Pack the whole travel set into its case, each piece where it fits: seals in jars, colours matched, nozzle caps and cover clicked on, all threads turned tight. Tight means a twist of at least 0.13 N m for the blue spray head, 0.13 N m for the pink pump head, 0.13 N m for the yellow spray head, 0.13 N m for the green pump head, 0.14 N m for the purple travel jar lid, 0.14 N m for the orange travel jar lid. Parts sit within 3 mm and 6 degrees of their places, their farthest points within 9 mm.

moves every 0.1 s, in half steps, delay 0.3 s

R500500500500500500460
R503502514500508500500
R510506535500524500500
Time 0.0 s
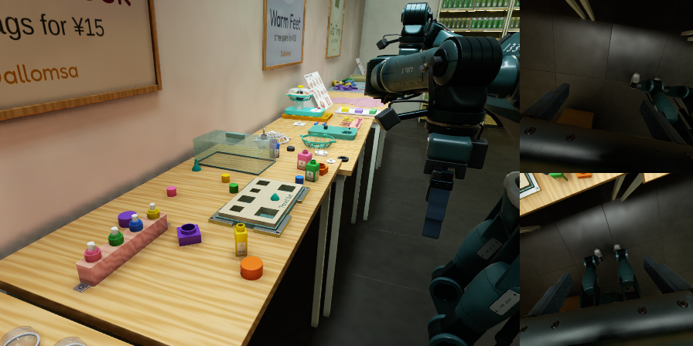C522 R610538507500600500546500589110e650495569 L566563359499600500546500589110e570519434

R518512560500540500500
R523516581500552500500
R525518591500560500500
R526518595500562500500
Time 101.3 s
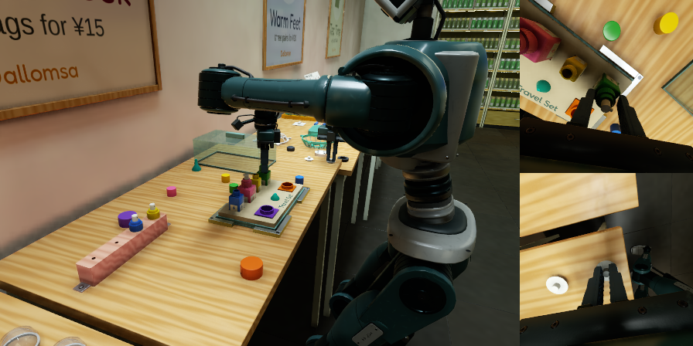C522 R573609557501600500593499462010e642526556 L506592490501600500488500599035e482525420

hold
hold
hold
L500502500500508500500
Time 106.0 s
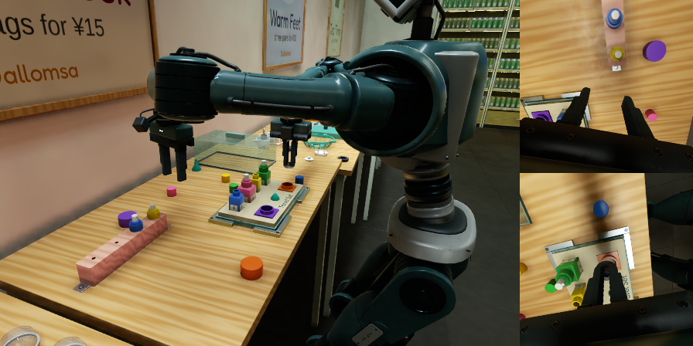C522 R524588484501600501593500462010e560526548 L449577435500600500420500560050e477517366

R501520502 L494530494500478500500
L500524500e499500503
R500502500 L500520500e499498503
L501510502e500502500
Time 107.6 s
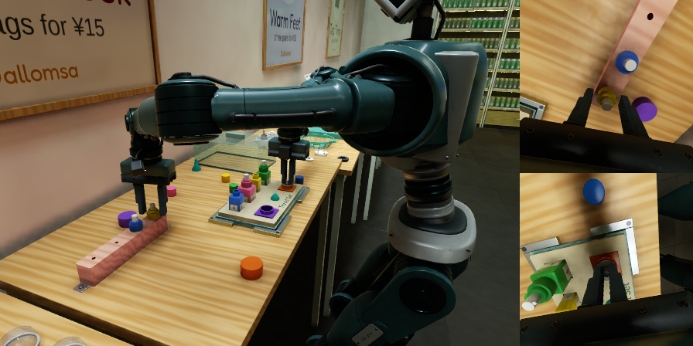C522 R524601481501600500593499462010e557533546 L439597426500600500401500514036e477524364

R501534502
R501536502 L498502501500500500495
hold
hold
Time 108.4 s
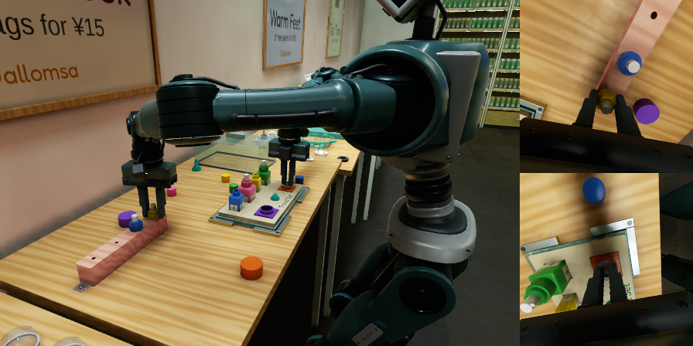C522 R524601481500600500593500462010e557533546 L440598426500600500401500512027e477525364

R502478504 L546436539499428503500
R504456511500500500526 L568462558501424502500e496470523
R511458542 L578478564500424500500e493476533
R522472574 L579482566500424500500e493480541
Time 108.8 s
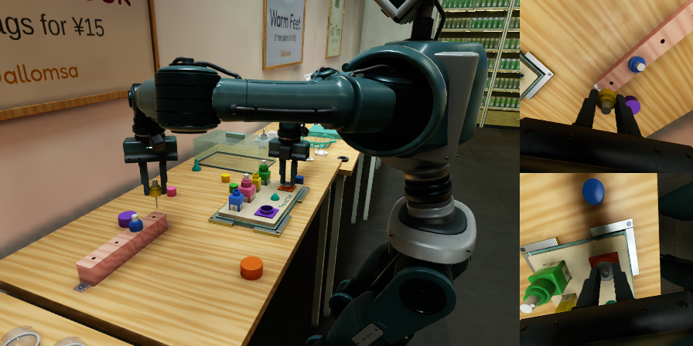C522 R524600481501600500593499462020e558533546 L443582429500600500405500469027e478520363

R530488593 L583482569500422500500e493484545
R533498598 L582482567501422502500e494484551
R532502601 L579482566503424501500e496482555
R532504601 L579482566502424499500e498482558
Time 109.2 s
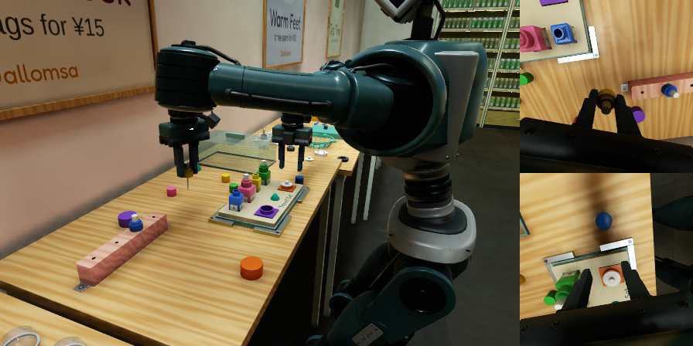C522 R528592492501600499593499462046e566528552 L460577443500600499437500422027e477514370

R532504601 L580482568502422499500e501478565
R532504601 L579482566500424500500
R531504604 L581482565501424502500
R532504601 L578486564503424501500
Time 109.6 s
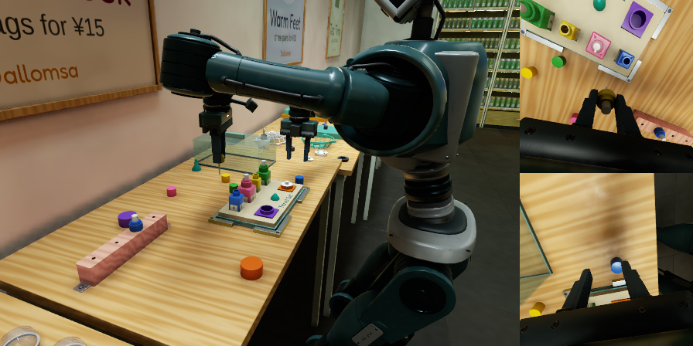C522 R535593514501600499593499462046e588527562 L479573458501600499490500400027e476510382

R532504601 L563506552502432499500
R531502599501500502500e568494495 L542528536502446499500
R531504599e558492493 L521536518502464499500
R532508596 L507530505502480499500
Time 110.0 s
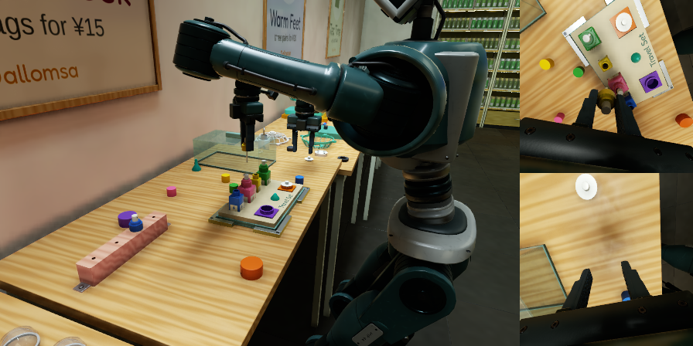C522 R543593537501600499593499462046e608526564 L496570472501600500545500411027e478505398

R523524576 L500524500
R515540549 L497520499
R508540523 L497512499
R502532508 L500504500
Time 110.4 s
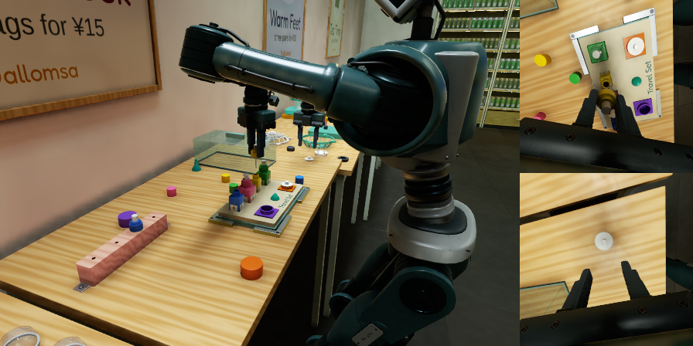C522 R550595558500600499593500462046e622526563 L500576476502600501565499424027e479507405

R498524501
R499518498
R499510498
hold
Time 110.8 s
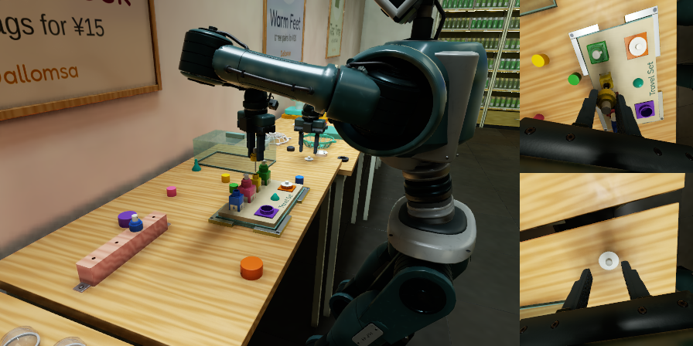C522 R552603563500600499593499462046e623527562 L500579476502600501565499424027e478508405

hold
R506508503500500500477 L500512500500490500500
R512516505 L502524499500482500500
R510520501 L502530499500480500500
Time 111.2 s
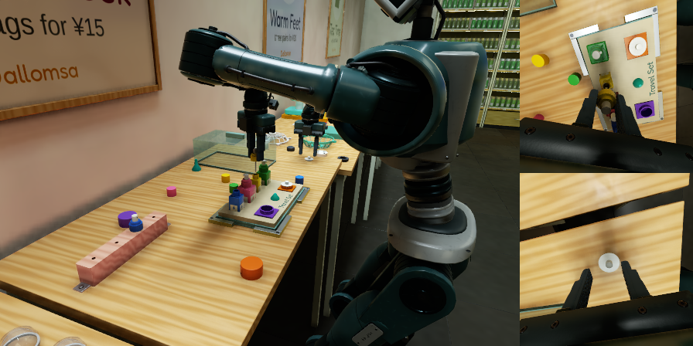C522 R551605563500600500593500462046e622528563 L500579476502600501565499424027e478508405

R504518500500500500471 L500528500500478500500
R500512500 L500528500500478500500
L500528500500480500500
L500528500500482500500
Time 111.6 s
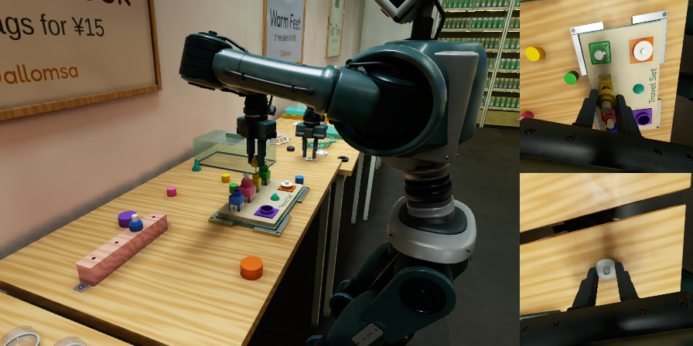C522 R553608563500600500593500462023e623528562 L500584476502600501574499433027e478510406

L500524500
R501502502500500500497 L501514502500536500500
R501502502500500500497 L501504502500584500500e500500500
R500502500500500500497 L502504499500606500500
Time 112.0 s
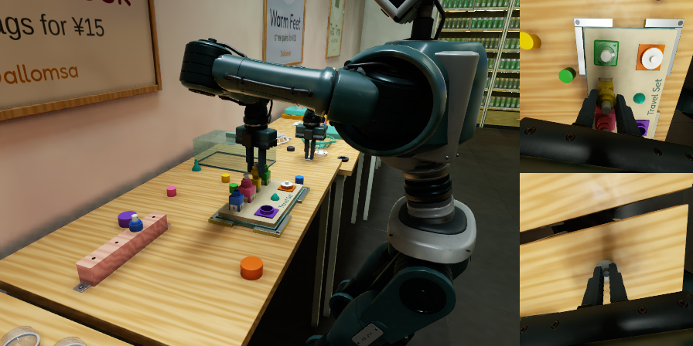C522 R553609563500600500593500462010e623529562 L500590476502600501583499444027e478513407

R500502500500500500497 L502504499500610500500
R500502500500500500497 L500504500500612500500
R500502500500500500497 L500504500500612500500
R500502500500500500497 L500504500500612500500
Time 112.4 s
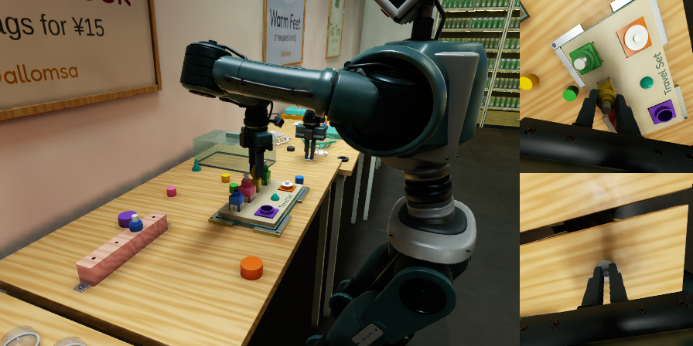C522 R553609563500600500593500462010e623529562 L500590476501600501536500407027e478514407

R500502500500500500497 L500504500500612500500
R500502500500500500497 L500504500500610500500
L500504500500612500500
L501504502500612500500
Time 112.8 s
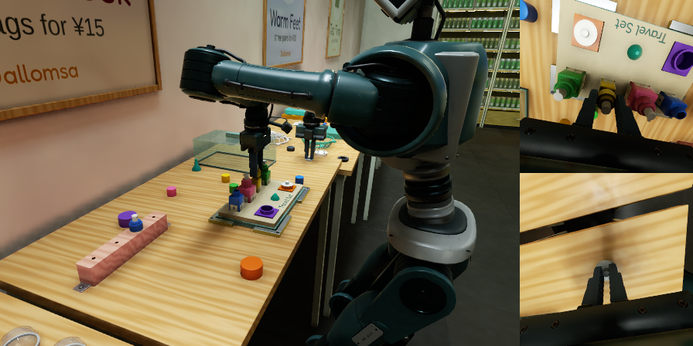C522 R553609563500600500593500462010e623529562 L500591476501600501455501411027e478516407

L501504502499612498500e499500498
R500502500500500500497 L501504502501612497500
R500502500500500500497 L501504502502612499500
L503504501502612499500
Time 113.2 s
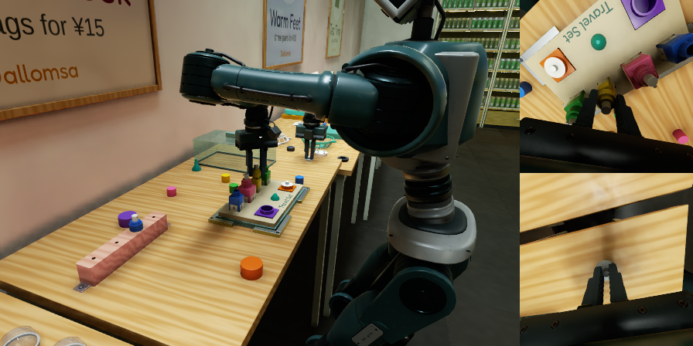C522 R553609563500600500593500462010e623529562 L500591476501600500404501473027e477517406

R500502500500500500497 L503504501502612499500
R501502502500500500497 L501504502502612499500
L501504502499612498500
L503504501499610498500
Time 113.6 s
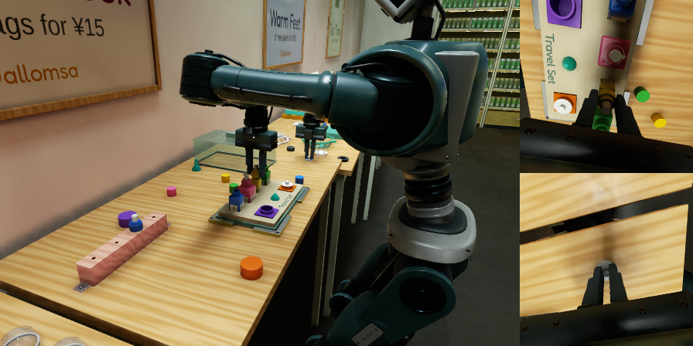C522 R553609563500600500593500462010e623529562 L500591476501600501416500554027e477518406

R500502500500500500497 L503504501502612499500
L503504501502614499500
L503504501499612498500
L503504501499612498500e500498500
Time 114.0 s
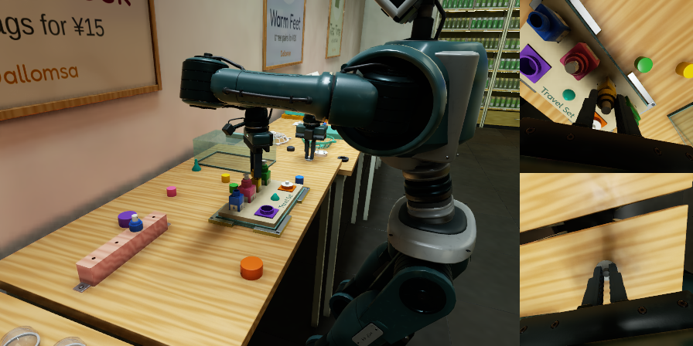C522 R553609563500600500593500462010e623529562 L500591476501600500483500599027e477519406

R500502500500500500497 L503504501501614497500
L503504501501612497500
L503504501499610498500
L503504501500612500500
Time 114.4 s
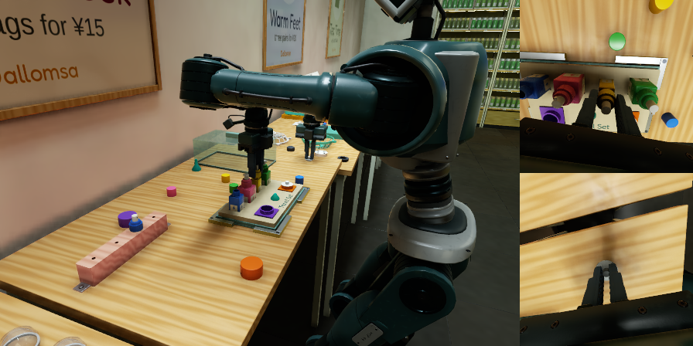C522 R553609563500600500593500462010e623529562 L500591476501600501562499578027e477520406

L503504501502606499500
R500502500500500500497 L502504499501566497500
hold
hold
